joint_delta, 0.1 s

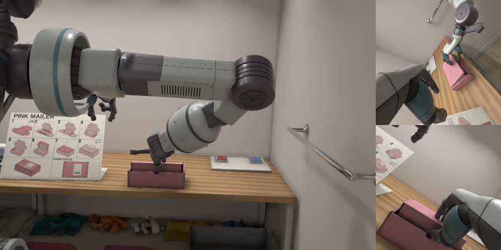R joints 91 95 -112 135 -33 -45 113, 528 -409 900, 53 0 -85, 85 0 53, 30, tips 22 34 153, 30 83 155, 5 85 154. L joints 115 23 -90 123 59 -64 17, 566 -167 1080, 41 10 -91, -15 99 5, 28, tips 21 -24 153, 22 -91 155, 8 -54 93. Torso joints 475. Base. Camera -952 -530 1329, 98 1 -17, 1 -100 3

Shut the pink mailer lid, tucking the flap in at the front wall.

R500498500498503502501499t499500500i500501500m500497499 L500500500499500500499494t500497500i501505500m500501501 B500500500
